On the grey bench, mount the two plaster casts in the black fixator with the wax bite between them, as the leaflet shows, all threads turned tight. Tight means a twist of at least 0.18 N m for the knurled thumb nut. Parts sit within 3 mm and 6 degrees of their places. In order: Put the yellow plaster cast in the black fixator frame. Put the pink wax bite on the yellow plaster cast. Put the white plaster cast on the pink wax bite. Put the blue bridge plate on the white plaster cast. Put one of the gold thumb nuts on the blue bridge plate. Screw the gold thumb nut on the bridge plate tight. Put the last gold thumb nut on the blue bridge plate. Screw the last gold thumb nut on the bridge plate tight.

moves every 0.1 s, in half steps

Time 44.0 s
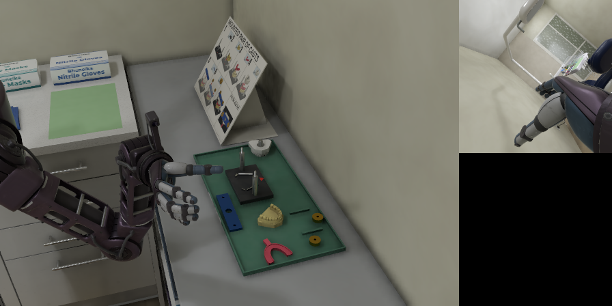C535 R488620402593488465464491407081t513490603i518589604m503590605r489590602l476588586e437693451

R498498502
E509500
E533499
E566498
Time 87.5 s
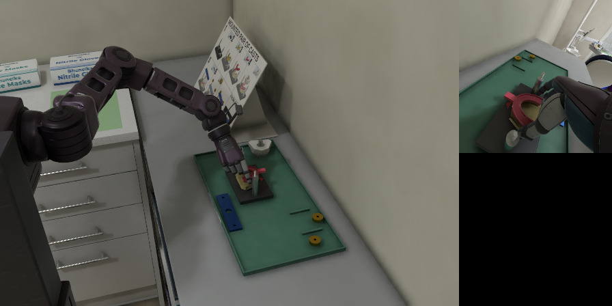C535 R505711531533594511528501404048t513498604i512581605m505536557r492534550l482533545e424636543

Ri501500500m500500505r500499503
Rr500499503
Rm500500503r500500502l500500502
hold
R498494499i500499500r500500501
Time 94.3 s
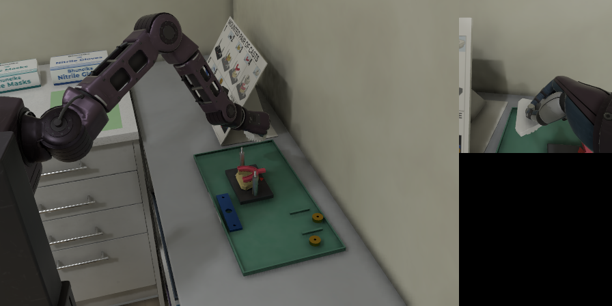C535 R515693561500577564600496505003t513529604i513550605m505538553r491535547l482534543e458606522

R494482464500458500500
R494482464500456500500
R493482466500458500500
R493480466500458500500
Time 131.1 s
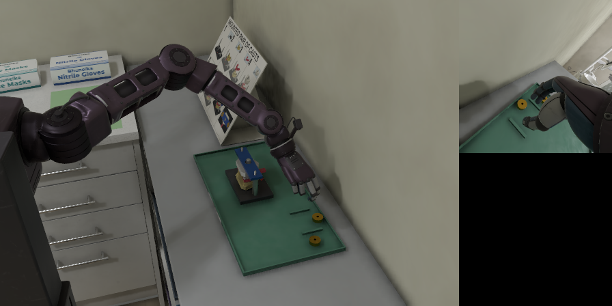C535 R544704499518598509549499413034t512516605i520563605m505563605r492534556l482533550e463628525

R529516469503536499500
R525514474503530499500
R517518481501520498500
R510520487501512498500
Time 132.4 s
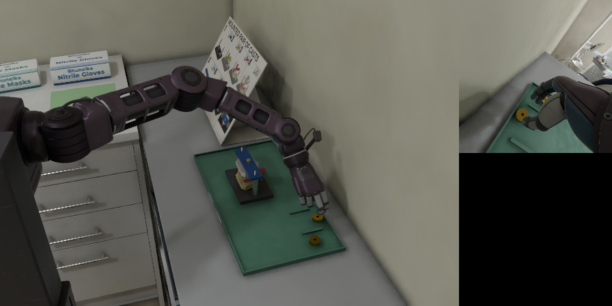C535 R549709493520598506531500405034t512516605i520563605m505563605r492534556l482533550e470639519

R505546502
R506552501
R503540499
R497526501
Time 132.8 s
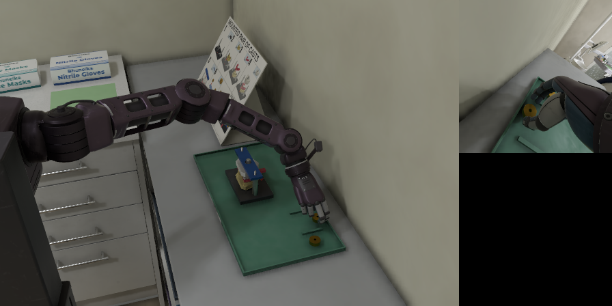C535 R551718494520598506531499405034t512516605i520563605m505563605r492534556l482533550e471647516

R496516500
hold
hold
hold
Rt500506500i500495500m500495500
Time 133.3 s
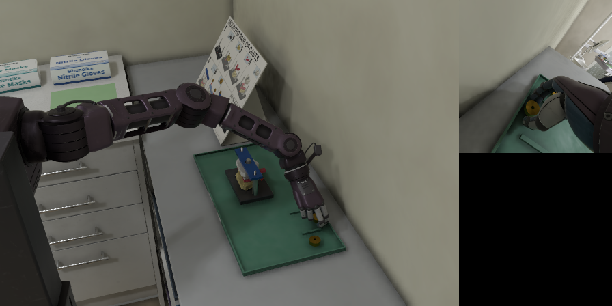C535 R550720494520598506531500405034t512516605i520563605m505563605r492534556l482533550e471649516

hold
Rt500506500i500495500m500495500
Rt500505500i500495500m500495500
Rt500500499i500495500m500495500
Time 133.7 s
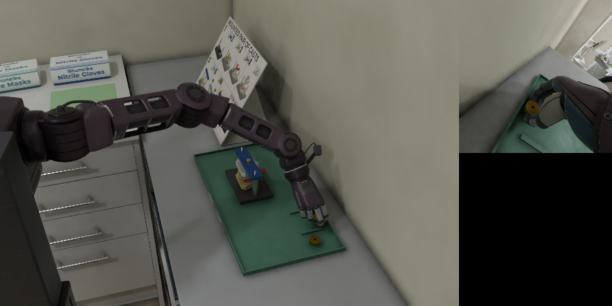C535 R550720494520598506531500405024t513521605i520558606m505557605r492534556l482533550e471649516

Rt500502500i500499500m500499500
Rt501507498i499498499m500498499r500500499l500500499
Rt501513497i499497499m500497498r500500497l500500498
Rt501515496i499495498m500495498
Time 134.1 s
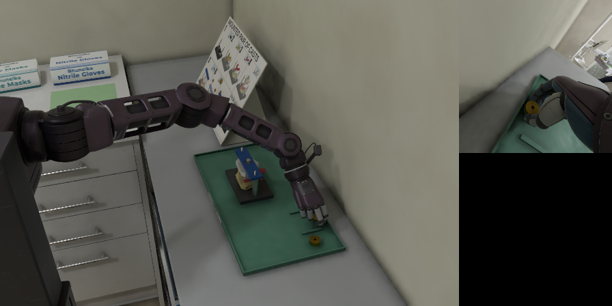C535 R550720494520598506531500405023t513521605i520557605m505557605r492534556l482533550e471649516

Rt501513497l501500498
Ri499493498m500494498r500500498l501500498
Rr500500498
Rr500500498l500500498
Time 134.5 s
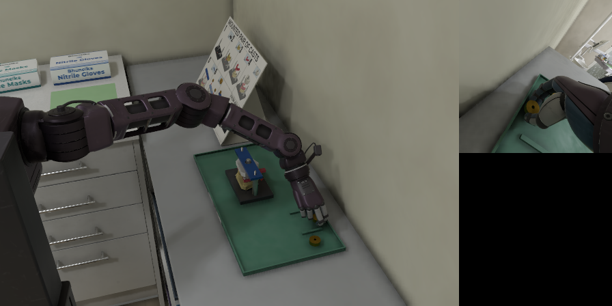C535 R550720494520598506531500405022t513523604i520557605m505557605r492534552l483533547e471649516

hold
Rr500500498l500500498
R498496499
R497484501
R494470504r500501498l500501498
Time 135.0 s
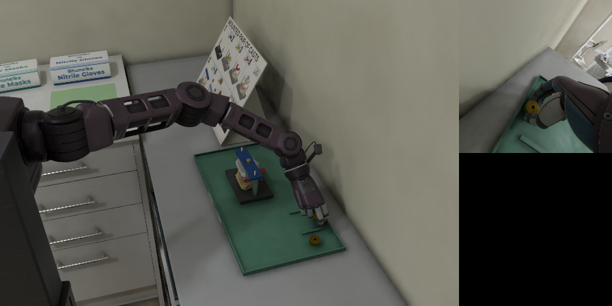C535 R550719494520598506531500405022t513523604i520557605m505557605r492533550l482533545e471648516

R478460521
R458454540
R440454561499502502500
R431456572r499501499l500501499
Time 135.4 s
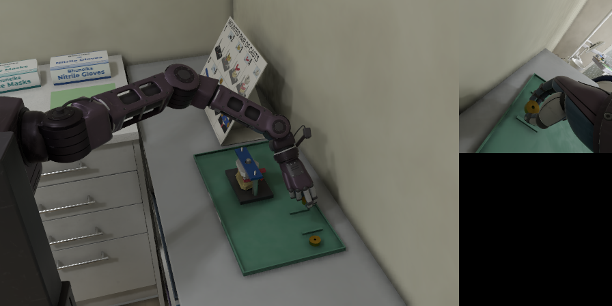C535 R542710503520598506531500405022t513523604i520557605m505557605r492534548l482534543e465640524

R426458579
R425462580499502502500e426480553
R423462580
R424464578499502502500
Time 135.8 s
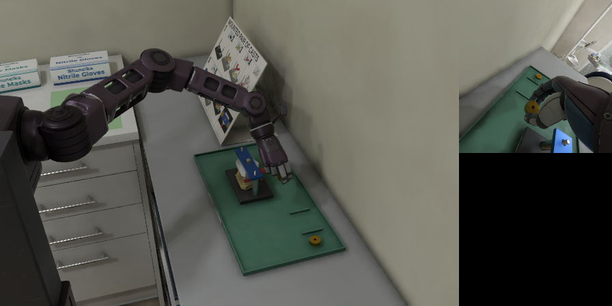C535 R527703518519598506530500405021t513523604i520557605m505557605r491535547l482535543e450634535

R424464578499502502500
R426462579
R426464579499502502500
R427464577499502502500
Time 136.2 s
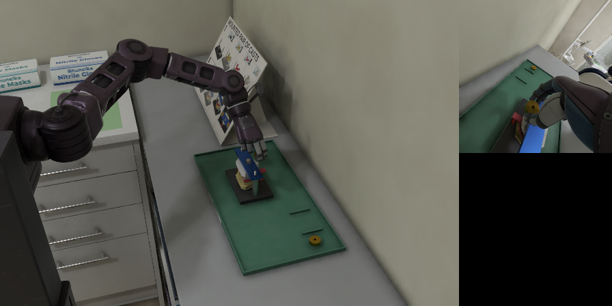C535 R513696534518598505529499404021t513523604i520557605m505557605r491535547l482535543e435630541

R434470569499502502500
R444478558
R461494538
R478506521
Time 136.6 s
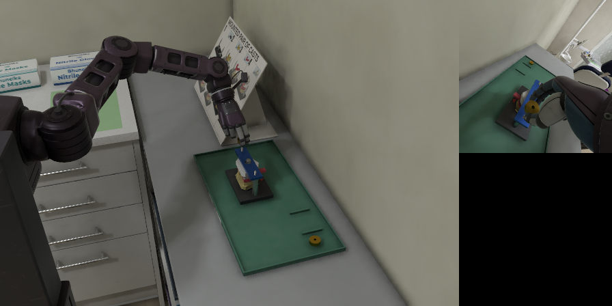C535 R503693545518598504528499404021t513523604i520557605m505557605r491535547l482535543e427629543

R490508507
hold
hold
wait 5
Rt500512497i500494499r500501499
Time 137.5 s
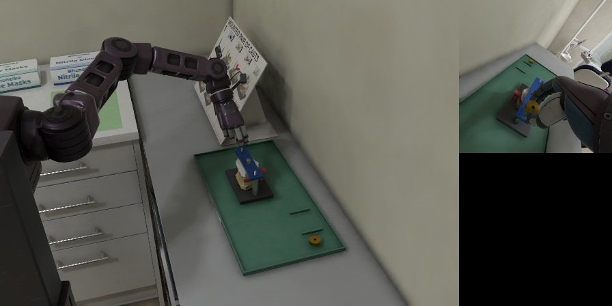C535 R502694545518598504528499404021t513523604i520557605m505557605r491535547l482535543e426630543

R499498497
R500498496
hold
hold
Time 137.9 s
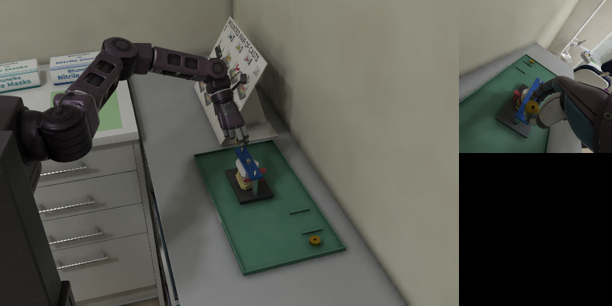C535 R503694545518598504528499404021t512523604i521556605m506557605r491536547l482535542e426630543

hold
R499500497
R501502498501500498500
R501508498
R499512497
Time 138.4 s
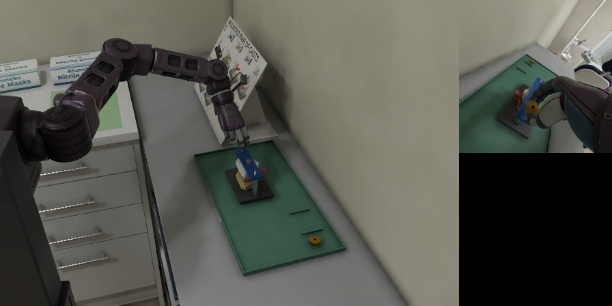C535 R503695545518598505528499404021t512523604i521556605m506557605r491536547l482535542e427630543

R499510497
R499506497
R499504497
R497504497
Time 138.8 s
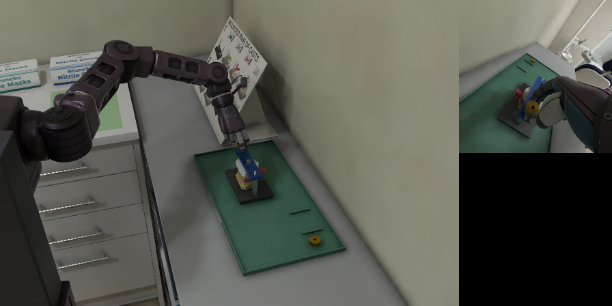C535 R503697545518598505528499404021t512523604i521556605m506557605r491536547l482535542e427632543

R498504499
R498506499
R498508499t502512497m499493497
R498510499
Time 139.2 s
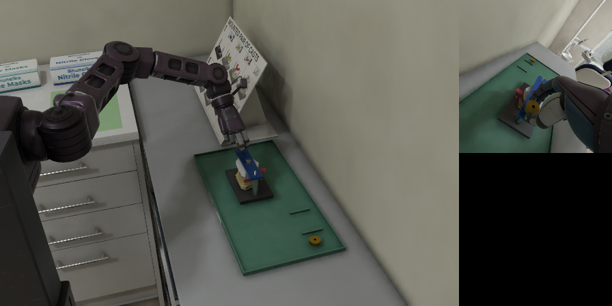C535 R503697545519598505528499404021t513523604i521556605m505556605r491536547l482535542e427632543

hold
hold
hold
hold
Rt501506498i499498499m500497499
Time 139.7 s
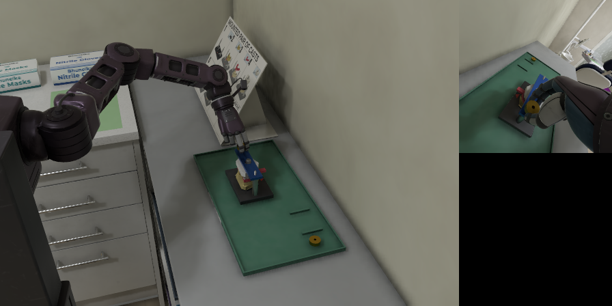C535 R503699545518598505528499404022t513522604i520556605m504556605r491536547l482535542e427633543

Rt500501500i500499500m500500501
Rt500498500i500502500m500502500
Rt500496500i500504500m500504500
Rt500495500i500506500m500506500r500500501l500500501
Rm501505500r500498505l500498504
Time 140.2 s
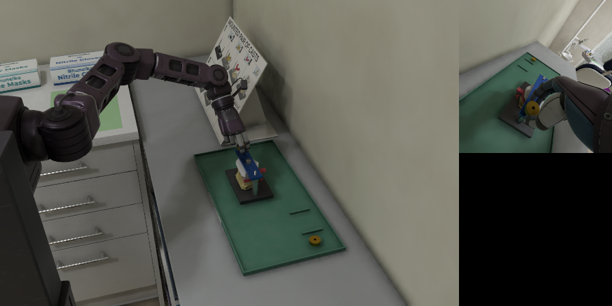C535 R503699545518598505528499404031t513517605i521561605m504561605r491536547l482535543e427633543

R497500497t500498500m501502500r500499504l500499503
Ri499501500r500498504l501498505
R499498497499500506500r500499504
R501498498497500516500r500499504l501499503
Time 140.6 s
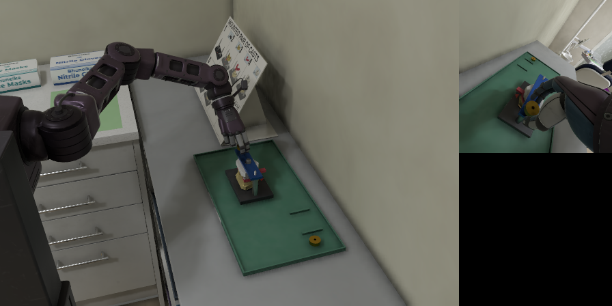C535 R503699545516599504528499404033t512516605i520562605m505562605r491533553l482533548e428633543

R501498498494500524500r500501503
R501500498493500525500r500500502l500500501
R501500498493474521500r500500501l500500501
R500498500495432511500
